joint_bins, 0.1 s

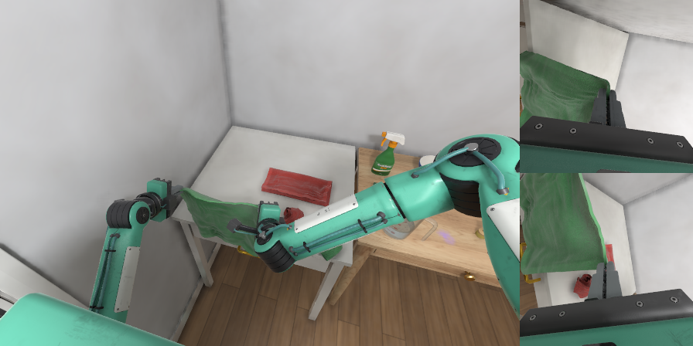R joints 89 -2 -128 103 8 -70 44, 561 141 1009, 81 37 -46, 50 0 87, 2. L joints -6 11 21 120 28 -58 76, 562 415 1009, 87 -1 -49, 49 1 87, 3. Torso joints 792. Base. Head 16 44. Camera 135 24 1586, 69 20 -70, 28 -96 0

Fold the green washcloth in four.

128 128 128 128 128 128 128 0 128 128 128 128 128 129 128 1 128 128 128 128 128 128
